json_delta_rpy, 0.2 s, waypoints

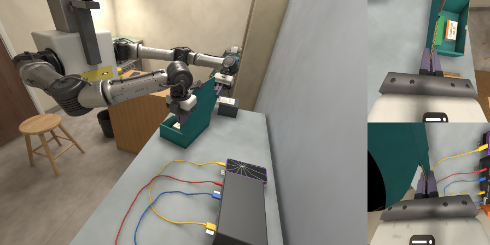R 671 -62 984, 2 17 -98, 100 -5 1, 2. L 685 247 970, -2 -75 -66, -100 3 -1, 2. Base. Camera 938 -526 1336, -40 72 -57, 85 52 5

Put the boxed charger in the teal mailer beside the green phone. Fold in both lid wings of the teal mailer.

{"right": {"position": {"x": -4.4, "y": 0.9, "z": 0.0}, "rotation": {"roll": 0.0, "pitch": 0.0, "yaw": -6.0}, "grip": 0.00}, "left": {"position": {"x": -3.9, "y": -0.8, "z": 0.0}, "rotation": {"roll": 0.0, "pitch": 0.0, "yaw": 5.5}, "grip": 0.00}, "base": {"forward": -0.3, "left": -0.1, "turn_left": 0.0}}
